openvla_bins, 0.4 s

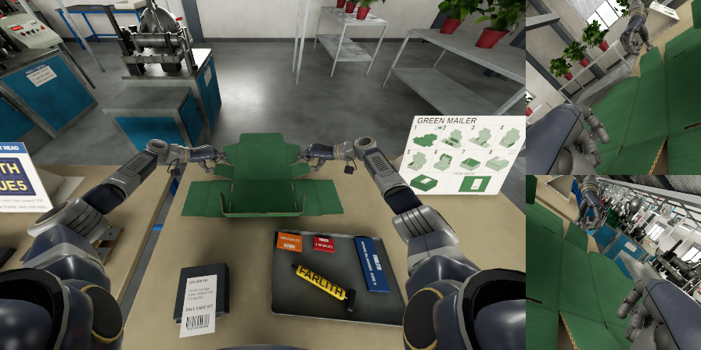R 182 -43 762, -38 47 80, -85 -51 -11, 26, tips 17 19 106, 16 77 108, 6 43 74, -10 40 66, -22 39 59. L -188 -37 758, 38 45 81, -83 55 9, 27, tips 16 -18 106, 16 -78 107, 7 -43 74, -10 -40 66, -21 -39 60. Base. Head 0 50. Camera 1377, 0 -64 -77

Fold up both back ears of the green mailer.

128 128 128 128 128 128 72 128 127 129 128 128 128 128 128 128 128 128 128 128 128 128 128 128 128 128 128 128 72 128 129 129 128 128 128 128 128 128 128 128 128 128 128 128 128 128 128 128 128
